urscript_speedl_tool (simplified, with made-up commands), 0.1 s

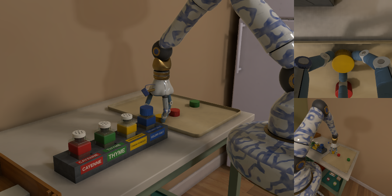R 53 420 1133, -1 100 1, -32 -1 95, 40, tips 0 -27 147, 24 14 147, -25 15 147. Base. Camera 444, 0 29 96, 100 0 0

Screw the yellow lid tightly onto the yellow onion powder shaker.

speedl(in_tool([0.000, 0.000, -0.032, 0.00, 0.00, 0.00]), a=5)
rq_move(212)
set_thumb([0.000, 0.035, -0.007])
set_index([-0.046, -0.026, -0.025])
set_middle([0.038, -0.031, -0.025])
set_base([0.000, 0.000, 0.00])
